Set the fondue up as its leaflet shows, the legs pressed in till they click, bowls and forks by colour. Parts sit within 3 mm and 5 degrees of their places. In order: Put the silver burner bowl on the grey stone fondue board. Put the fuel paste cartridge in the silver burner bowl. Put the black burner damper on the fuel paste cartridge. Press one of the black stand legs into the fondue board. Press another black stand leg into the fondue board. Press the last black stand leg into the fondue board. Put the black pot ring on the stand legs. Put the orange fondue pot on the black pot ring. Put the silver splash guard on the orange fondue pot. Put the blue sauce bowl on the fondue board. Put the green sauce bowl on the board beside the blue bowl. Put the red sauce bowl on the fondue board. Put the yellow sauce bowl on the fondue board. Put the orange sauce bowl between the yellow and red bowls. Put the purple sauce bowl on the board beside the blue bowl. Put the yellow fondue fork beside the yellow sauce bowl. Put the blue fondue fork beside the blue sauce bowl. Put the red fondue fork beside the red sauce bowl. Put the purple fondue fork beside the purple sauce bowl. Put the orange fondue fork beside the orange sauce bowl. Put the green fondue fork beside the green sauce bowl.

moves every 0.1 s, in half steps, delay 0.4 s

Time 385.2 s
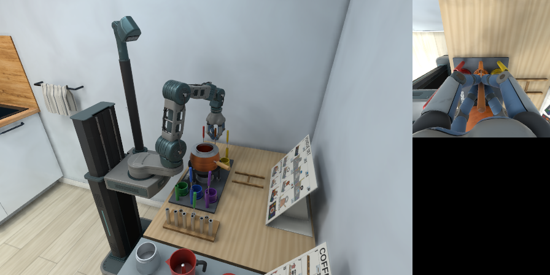C529 R514662537500600500546500411010t500486657i514500657m500515658r485500657e468577485

Rm500501500r499500500
hold
hold
R500476500
R500450500
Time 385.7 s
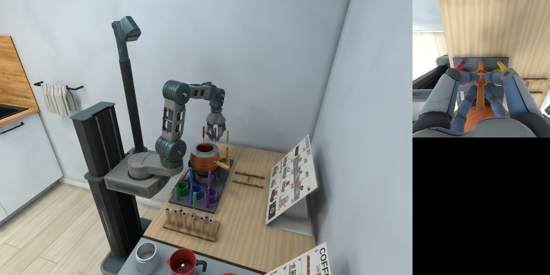C529 R514662537500600500546500411024t500478657i521500657m500522658r478500657e468577485

R500430500
R500416502
R500406500
R499406496
R498412489
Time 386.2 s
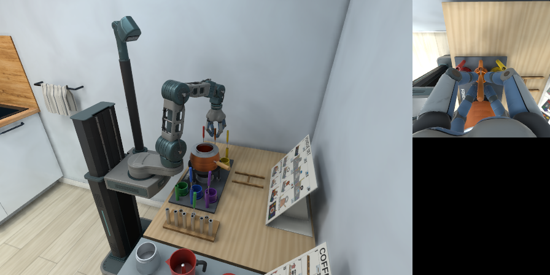C529 R514653537500600500546500411024t500478657i521500657m500522658r478500657e466577484

R498422483
R495434474
R493442466
R492450453
R492460443
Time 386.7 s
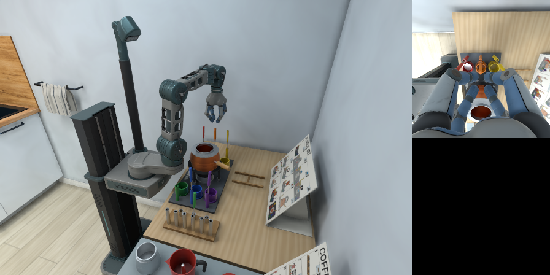C529 R513629535500600501546500411024t500478657i521500657m500522658r478500657e464576483

R490474432
R488484424
R484490411e469502442
R482490402
R482492396
